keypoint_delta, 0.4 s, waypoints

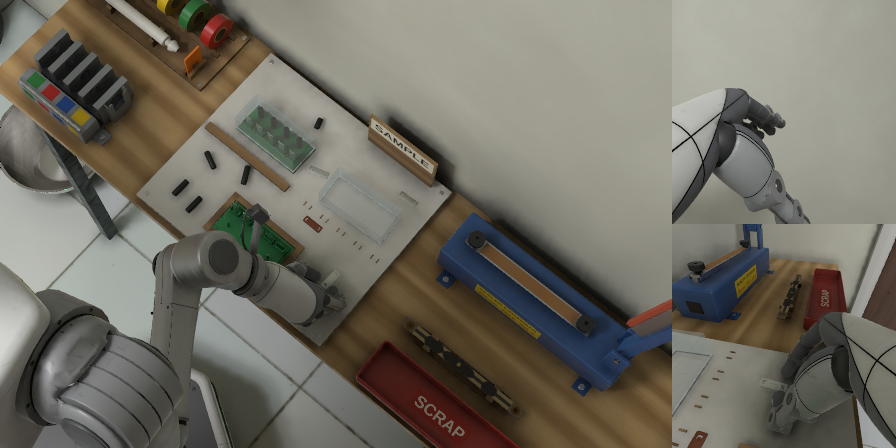R 1 1659 457, 37 85 38, 72 -1 -69, 9, tips 17 33 122, 18 68 124, 7 47 80, -11 43 71. L -309 967 662, 96 28 -7, -17 33 -93, 104, tips 9 10 133, 25 -112 135, 7 -113 135, -11 -113 131. Camera 1665, 1 95 32, 100 -1 0

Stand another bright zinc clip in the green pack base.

R500503500503500497497500503t500501500i500498499m500500499r500500500 L500500499499500501499499501
